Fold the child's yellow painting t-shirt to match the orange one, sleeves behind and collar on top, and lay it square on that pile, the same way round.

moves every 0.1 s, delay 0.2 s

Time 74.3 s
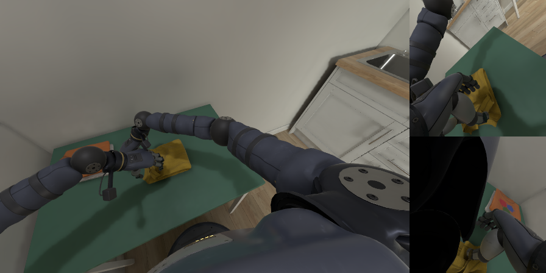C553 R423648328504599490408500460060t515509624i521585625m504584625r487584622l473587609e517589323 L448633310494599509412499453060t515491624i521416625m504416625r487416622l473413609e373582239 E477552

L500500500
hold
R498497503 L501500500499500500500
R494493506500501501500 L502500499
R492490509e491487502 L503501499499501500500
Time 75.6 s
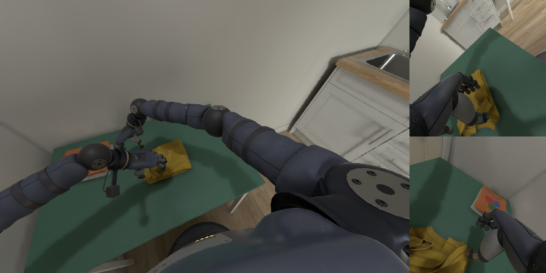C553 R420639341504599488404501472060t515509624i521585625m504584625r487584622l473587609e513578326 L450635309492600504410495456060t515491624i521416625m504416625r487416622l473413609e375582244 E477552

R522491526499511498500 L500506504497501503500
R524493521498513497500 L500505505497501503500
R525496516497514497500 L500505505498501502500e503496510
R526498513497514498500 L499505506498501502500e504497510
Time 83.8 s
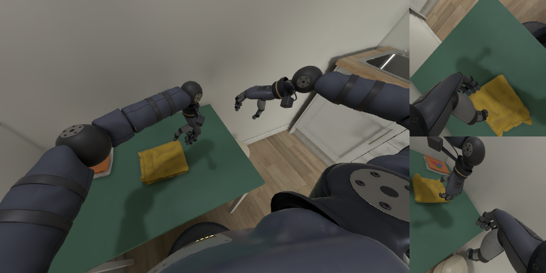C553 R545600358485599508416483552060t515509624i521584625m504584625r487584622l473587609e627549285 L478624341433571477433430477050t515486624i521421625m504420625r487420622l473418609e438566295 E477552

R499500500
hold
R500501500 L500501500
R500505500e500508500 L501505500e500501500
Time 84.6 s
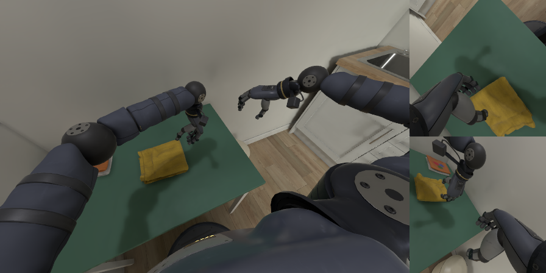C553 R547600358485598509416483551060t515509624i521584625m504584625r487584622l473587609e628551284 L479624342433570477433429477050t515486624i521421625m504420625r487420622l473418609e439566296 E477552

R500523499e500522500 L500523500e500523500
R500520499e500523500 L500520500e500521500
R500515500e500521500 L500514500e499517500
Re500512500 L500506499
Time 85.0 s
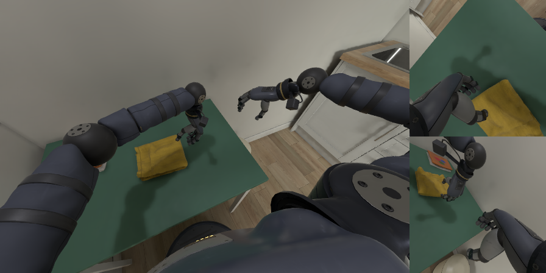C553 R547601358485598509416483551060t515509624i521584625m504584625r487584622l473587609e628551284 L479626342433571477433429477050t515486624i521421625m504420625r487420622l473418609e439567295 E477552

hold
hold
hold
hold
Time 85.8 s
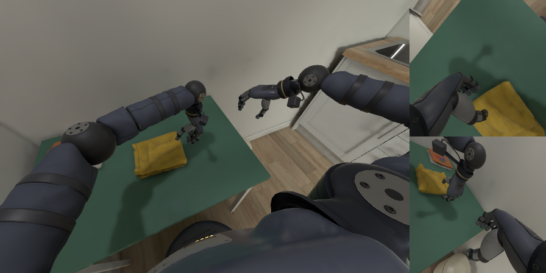C553 R547600358485598509416483551060t515509624i521584625m504584625r487584622l473587609e628550284 L479624341433570477433429477050t515486624i521421625m504420625r487420622l473418609e439565295 E477552

L499505500499500501500
L499506500499500501500
L499506499499500501500
L498506499500500501500
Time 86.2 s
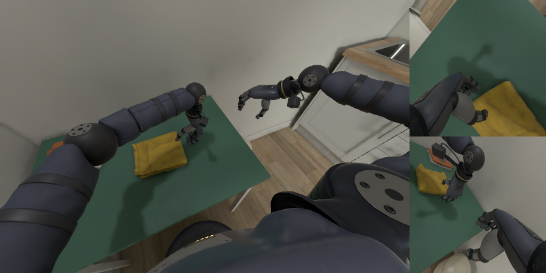C553 R547600358485598509416483551060t515509624i521584625m504584625r487584622l473587609e628550284 L479626342432569476435428477050t515486624i521421625m504420625r487420622l473418609e440566295 E477552

L497505499500500501500
L497505499499500501500
L497505499499500501500
L497504499500500501500
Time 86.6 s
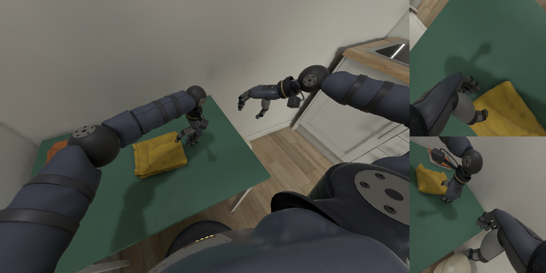C553 R547600358485598509416483551060t515509624i521584625m504584625r487584622l473587609e628550284 L478629341431568476436427478050t515486624i521421625m504420625r487420622l473418609e440567295 E477552

L496504499
L496504498
L496503498
L495503499
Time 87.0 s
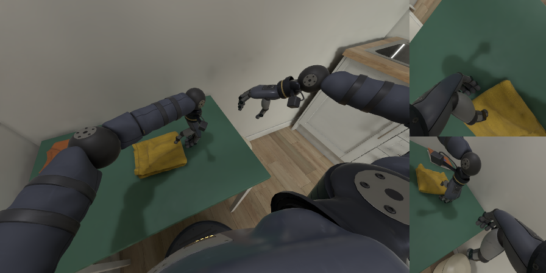C553 R547600358485598509416483551060t515509624i521584625m504584625r487584622l473587609e628550284 L476631341430567476437426478050t515486624i521421625m504420625r487420622l473418609e439568295 E477552

L496502499
L500500500
hold
hold
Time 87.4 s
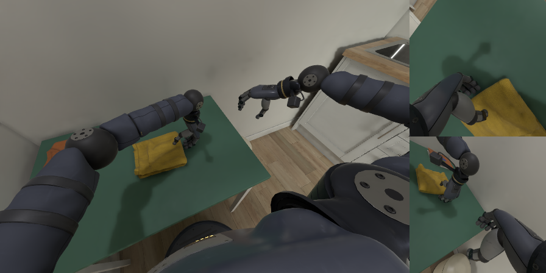C553 R547600358485598509416483551060t515509624i521584625m504584625r487584622l473587609e628550284 L475631341430567476436426478049t515486624i521421625m504422625r487420622l473418609e438569295 E477552

hold
Lm500498500
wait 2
L499501499
L497501499501500498500
L495501498501500497500m500498500
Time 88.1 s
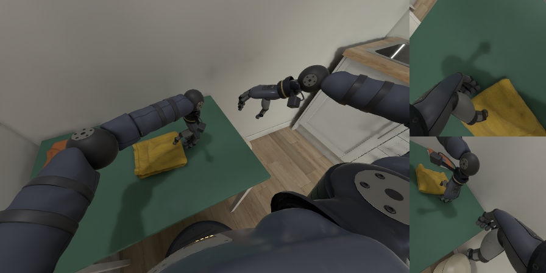C553 R547600358485598509416483551060t515509624i521584625m504584625r487584622l473587609e628550284 L475631341430567476437426478050t515486624i521421625m504421625r487420622l473418609e438569295 E477552

L495501498501500497500
L495501498501499498500
L495501497500499498500
L494501497500500498500
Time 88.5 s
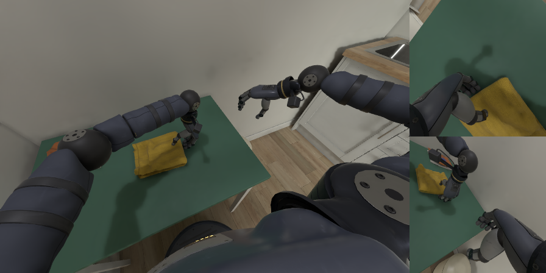C553 R547600358485598509416483551060t515509624i521584625m504584625r487584622l473587609e628550284 L474632340433571477433429476050t515486624i521421625m504420625r487420622l473418609e433569294 E477552

L494501498
L494501498
L494500498m501499501
L494500498
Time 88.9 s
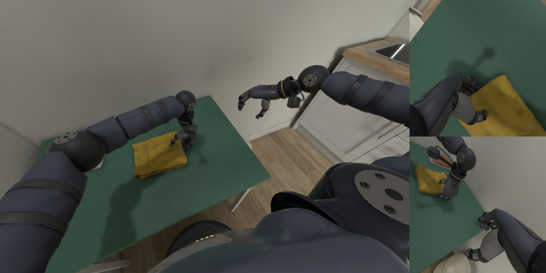C553 R547600358485598509416483551060t515509624i521584625m504584625r487584622l473587609e628550284 L472632339435572477432431476050t515486624i521421625m504420625r487420622l473418609e429570293 E477552

L493501498
L493501497
L493501497
L493501497m499500500
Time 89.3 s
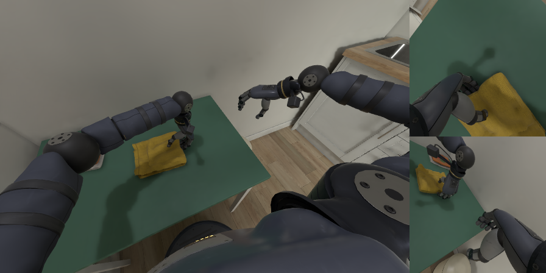C553 R547600358485598509416483551060t515509624i521584625m504584625r487584622l473587609e628550284 L469632338435572477432431476050t515486624i521421625m505420626r487420622l473418609e427570293 E477552

L492501498
L494501498
L497500499
hold
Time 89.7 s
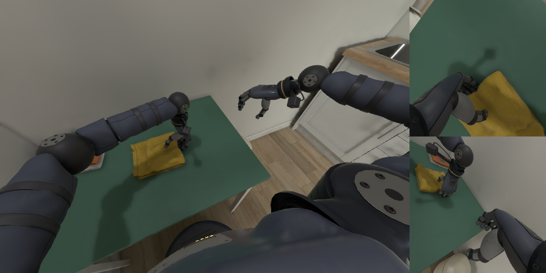C553 R547600358485598509416483551060t515509624i521584625m504584625r487584622l473587609e628550284 L466632337435572477432431476050t515486624i521421625m504421626r487420622l473418609e424570292 E477552

hold
L500501500t500498500i500502500m500502500r500502500l500502500
L500502500t500495500i500505500m500505500r500505500l500505500
L500503500i500505500m500505500r500505500l500505500
L501503501t500495500i500505500m500505500r500505500l500505500
L501503501t500496500i500505500m500505500r500506500l500505500
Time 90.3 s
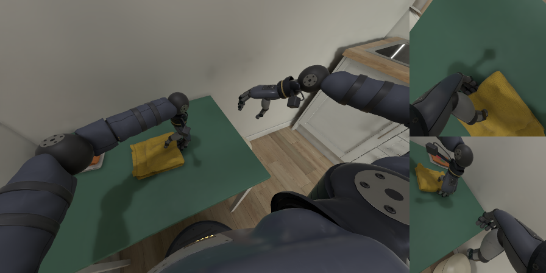C553 R547600358485598509416483551060t515509624i521584625m504584625r487584622l473587609e628550284 L466632337435572477432431476044t515483624i521424625m504424626r487423622l472421609e424570292 E477552

L500503500t500496500i500505500m500505500r500506500l500505500
L500503500t500496500i500505500m500505500r500506500l500505500
L500503500t500496500i500505500m500505500r500506500l500505500
L500503500t500496500i500505500m500505500r500506500l500505500
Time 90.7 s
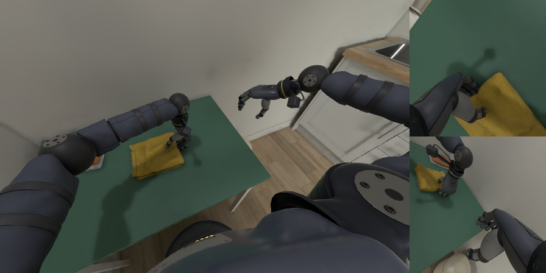C553 R547600358485598509416483551060t515509624i521584625m504584625r487584622l473587609e628550284 L467633338435572477432431476033t515478624i521430625m504431625r487430622l472428609e425571292 E477552

L500503501t499496500i500505500m500504500r500506500l500505500
L501503501t499495500i500505500m500504500r500506500l500505500
Lt500495500i500505500m500504501r500506500l500505500
L500502500t500495500i500505500m500504501r500506500l500505500
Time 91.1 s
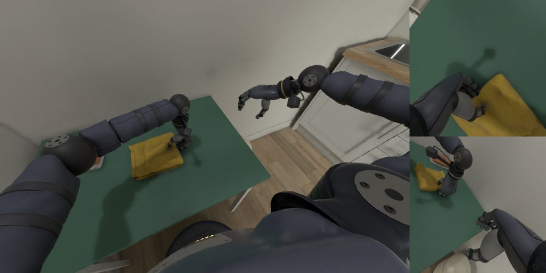C553 R547600358485598509416483551060t515509624i521584625m504584625r487584622l473587609e628550284 L467634338435572477432431476022t515474624i521436625m504438625r487437622l472434609e426571292 E477552

Lt500495500i500506500m500504500r500506500l500505500
Lt500495500i500506500m500505500r500506500l500505500
Lt500494500i500506500m500505500r500506499l500505500
Lt500494500i500506500m500505500r500506499l500505500
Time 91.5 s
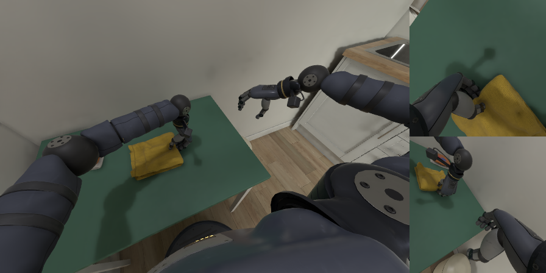C553 R547600358485598509416483551060t515509624i521584625m504584625r487584622l473587609e628550284 L467635338434572477432430476011t515468625i521442626m504443625r487444622l472440609e426572292 E477552

Lt500494500i500507500m500506500r500506500l500505500
Lt500493499i500507498m500506499r500505500l501505500
Lt500491499i500507498m500506499l501506500
Lt501488497i500507498m500504498
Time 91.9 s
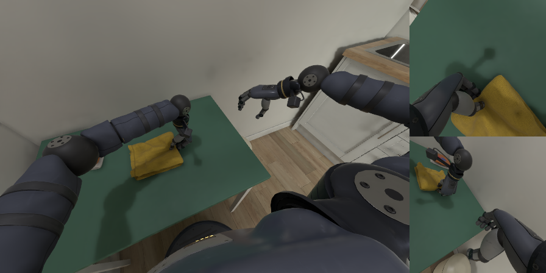C553 R547600358485598509416483551060t515509624i521584625m504584625r487584622l473587609e628550284 L467635338434572477432430476003t515465626i521447627m504448626r487451622l472446609e426572292 E477552

Lt502475491i499512495m501506496
Lt504464484i497518491m501510494
Lt504463482i497520490
Lt504464483i496520491
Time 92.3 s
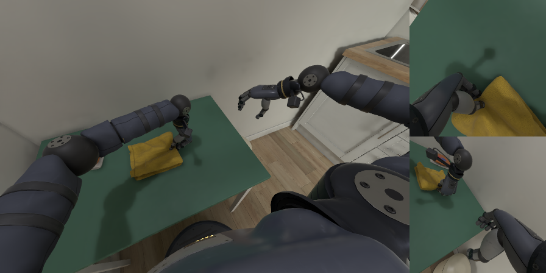C553 R547600358485598509416483551060t515509624i521584625m504584625r487584622l473587609e628550284 L467635338434572477432430476000t515464626i523449626m504450626r487453622l473451609e426572292 E477552

hold
hold
L499497500i498521490
L498494499
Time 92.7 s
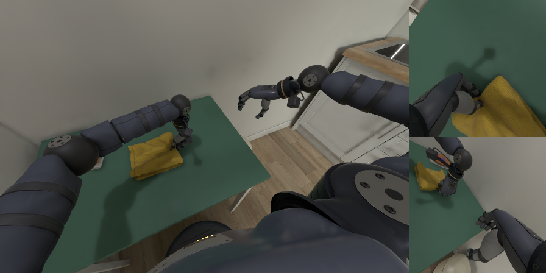C553 R547600358485598509416483551060t515509624i521584625m504584625r487584622l473587609e628550284 L467635338434572477432430476000t515463625i521449626m503451625r487453622l473451609e426572292 E477552

L498492499501500499500
L498491499501500498500
L497489499501500498500
L497488499500500498500
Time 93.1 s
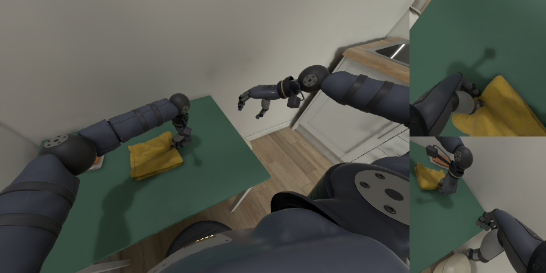C553 R547600358485598509416483551060t515509624i521584625m504584625r487584622l473587609e628550284 L467632338435573477432431476000t515462625i521448626m503451625r487453622l473451609e424570292 E477552

L497487499500500497500
L497487499501500497500
L497488499501500498500
L497488498501500498500e492492499
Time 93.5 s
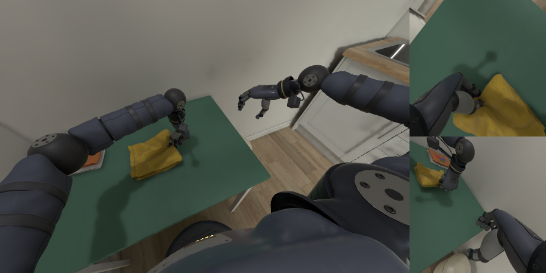C553 R547600358485598509416483551060t515509624i521584625m504584625r487584622l473587609e628550284 L466627337438575478429434475000t515462625i521448626m503451625r487453622l473451609e420568291 E477552

L498489498
L498490499500500498500
L498492499500500498500
L498493500
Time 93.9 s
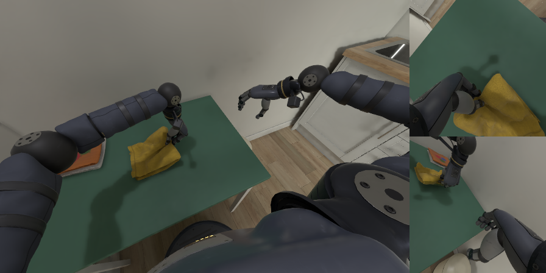C553 R547600358485598509416483551060t515509624i521584625m504584625r487584622l473587609e628550284 L465622337440577479427437474000t515462625i521448626m503451625r487453622l473451609e417566290 E477552

L499496500
hold
hold
hold
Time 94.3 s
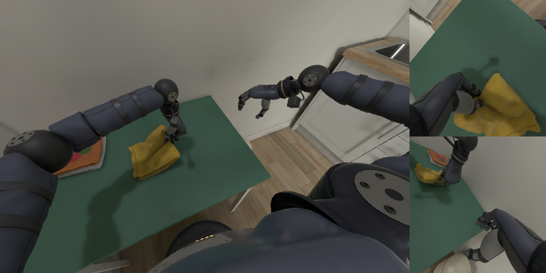C553 R547600358485598509416483551060t515509624i521584625m504584625r487584622l473587609e628550284 L464620337441578479426438474000t515462625i521448626m503451625r487453622l473451609e416565290 E477552

L499496499501500498500
L497492498501500497500
L495490498502500496500
L495489498502500496500
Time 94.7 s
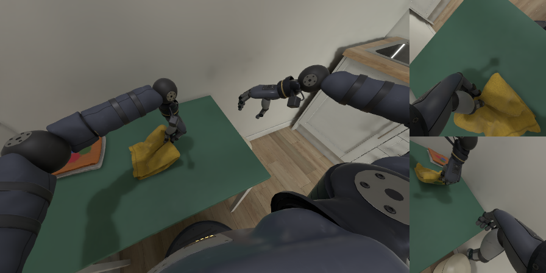C553 R547600358485598509416483551060t515509624i521584625m504584625r487584622l473587609e628550284 L464618336443580480425440474000t515462625i521448626m503451625r487453622l473451609e414565289 E477552

L494487497502500496500
L494486497501500495500
L493485497501500494500
L493485497502500494500
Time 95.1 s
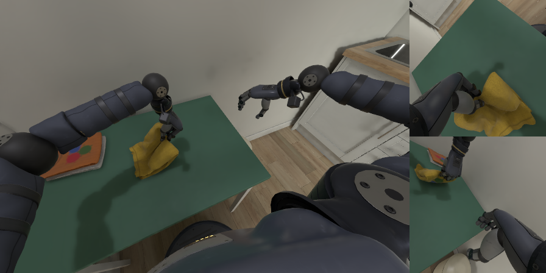C553 R547600358485598509416483551060t515509624i521584625m504584625r487584622l473587609e628550284 L461613336449584482421446472000t515462625i521448626m503451625r487453622l473451609e408563287 E477552

L492483497503500494500
L491482496503500494500
L491482496502499493500
L491482496502499493500
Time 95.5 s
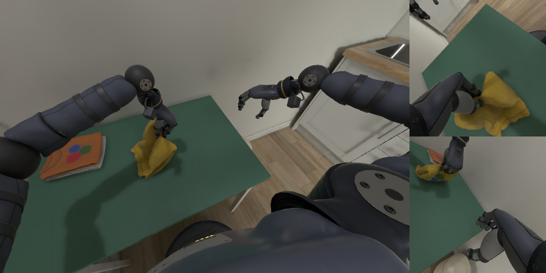C553 R547600358485598509416483551060t515509624i521584625m504584625r487584622l473587609e628550284 L458606334457589486416454471000t515462625i521448626m503451625r487453622l473451609e402562283 E477552

L490481496502500493500
L490481496503500493500e484495488
L489481496503500493500e484496487
L489481495502500493500e485498487
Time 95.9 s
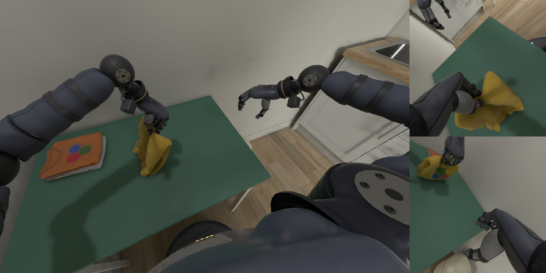C553 R547600358485598509416483551060t515509624i521584625m504584625r487584622l473587609e628550284 L455598333467594489412465468000t515462625i521448626m503451625r487453622l473451609e395561278 E477552

L490482496502500493500e487497489
L490482496502500493500
L490482496502500493500
L490483496502500493500
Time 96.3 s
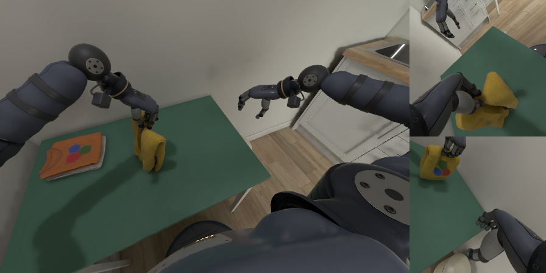C553 R547599358485598509416483551060t515509624i521584625m504584625r487584622l473587609e628550284 L450590331477597492409476468000t515462625i521448626m503451626r487453622l473451609e389559273 E477552

L490484496502500494500
L490485497502500494500
L491486497502500494500
L492487498502500495500
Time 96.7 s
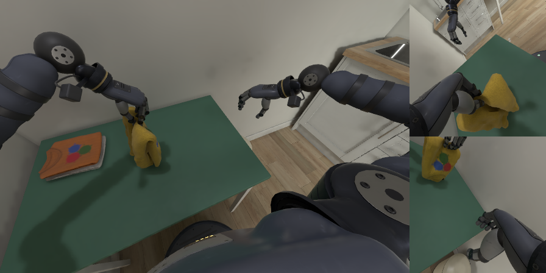C553 R547599358485598509416483551060t515509624i521584625m504584625r487584622l473587609e628550284 L446583330487599495407486467000t515462625i521447626m503451626r487453622l473451609e384560269 E477552

L492488498502500496500
L493490497501500496500
L494491497501500496500
L495493498501500497500
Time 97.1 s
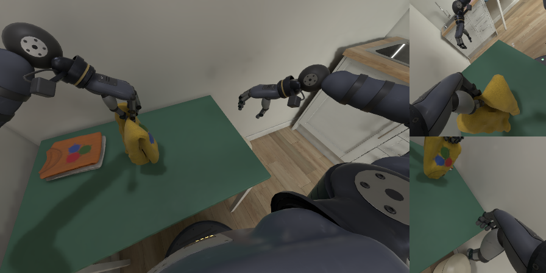C553 R547599358485598509416483551060t515509624i521584625m504584625r487584622l473587609e628550284 L443578329494600498406494467000t515461625i521447626m503451626r487453622l473451609e382560266 E477552

L497496499
hold
L500500500500500500500
hold
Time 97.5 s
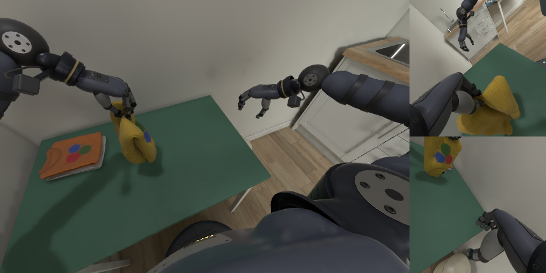C553 R547599358485598509416483551060t515509624i521584625m504584625r487584622l473587609e628550284 L442576329497600499406497467000t515461625i521447626m503451626r487453622l473451609e381560264 E477552

hold
hold
hold
hold
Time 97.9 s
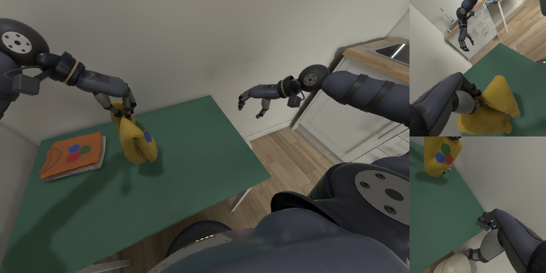C553 R547599358485598509416483551060t515509624i521584625m504584625r487584622l473587609e628550284 L442576329497600499406497467000t515461625i521447626m503451626r487453622l473451609e381560264 E477552

hold
hold
hold
hold
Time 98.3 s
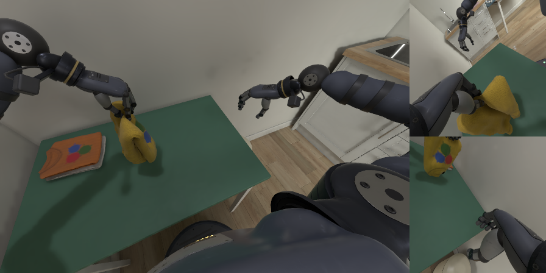C553 R547599358485598509416483551060t515509624i521584625m504584625r487584622l473587609e628550284 L442576329497600499406497467000t515461625i521447626m503451626r487453622l473451609e381560264 E477552

hold
hold
hold
hold
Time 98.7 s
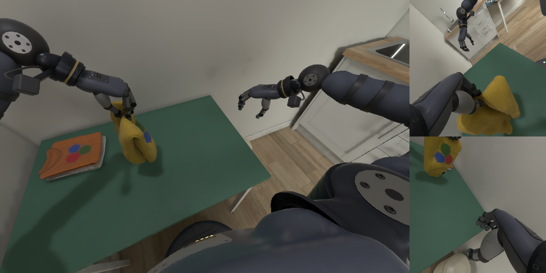C553 R547599358485598509416483551060t515509624i521584625m504584625r487584622l473587609e628550284 L442576329497600499406497467000t515461625i521447626m503451626r487453622l473451609e381560264 E477552

E504499
E523495
E555488
E588481
E613476
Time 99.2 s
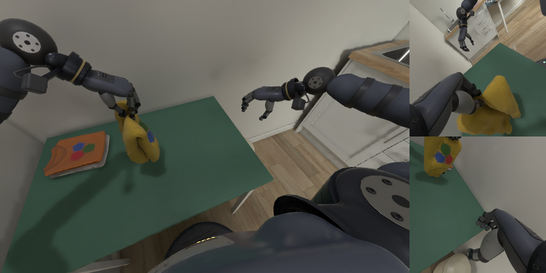C552 R558600353486598510421483558060t515509624i521584625m504584625r487584622l473587609e632550272 L451576333497600499403497475000t515461625i521447626m503451626r487453622l473451609e384560274 E482551

E622475
E613476
E586482
E551489
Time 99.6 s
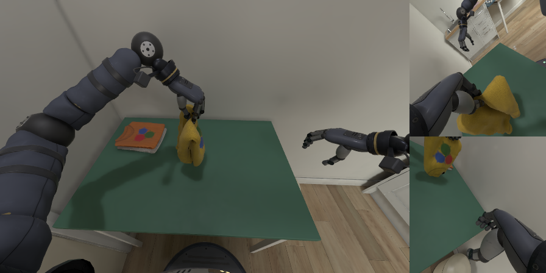C546 R609602310492598516458483589060t515509624i521584625m504584625r487584622l473587609e636552203 L505578343497600501403497524000t515461625i521447626m503451626r487453622l473451609e418562323 E510545

hold
hold
hold
hold
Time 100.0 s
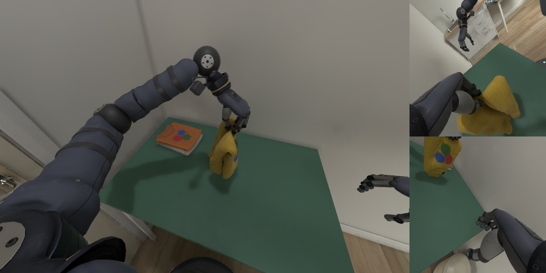C544 R621602289495598517474483595060t515509624i521584625m504584625r487584622l473587609e629553180 L525579340497600501409497541000t515461625i521447626m503451626r487453622l473451609e436563335 E520543

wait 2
L500498501500497500500
L501497502500495499500
L501497502500494499500
L500497502500493500500
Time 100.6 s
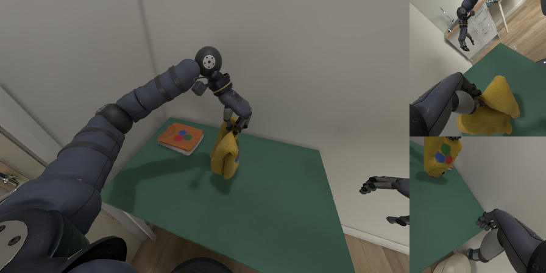C544 R621602289495598517475483595060t515509624i521584625m504584625r487584622l473587609e629553179 L525579340497600501408497538000t515461625i521447626m503451626r487453622l473451609e436563335 E520543

L500497503500492500500
L500496503500491499500
L500496503500491499500
L500496504500491499500
